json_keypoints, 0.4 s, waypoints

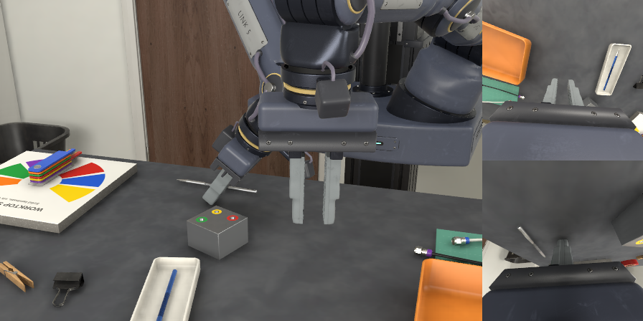R 489 -109 16, 6 -58 -82, 100 10 0, 0. L 694 139 138, 0 0 -100, 40 -92 0, 20. Camera 1200 328 411, -82 -44 -38, -47 88 -2
{"right": {"points": [482.2, -39.9, 113.4, 479.0, -110.0, 15.6, 498.9, -108.0, 15.6]}, "left": {"points": [694.0, 139.2, 257.5, 702.5, 120.5, 137.6, 686.3, 157.4, 137.4]}}

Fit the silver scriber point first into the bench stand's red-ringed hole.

{"right": {"points": [471.2, -45.2, 138.7, 449.6, -116.3, 40.4, 505.3, -110.9, 40.2]}, "left": {"points": [693.0, 138.7, 257.6, 702.6, 120.2, 137.7, 686.4, 157.2, 137.5]}}
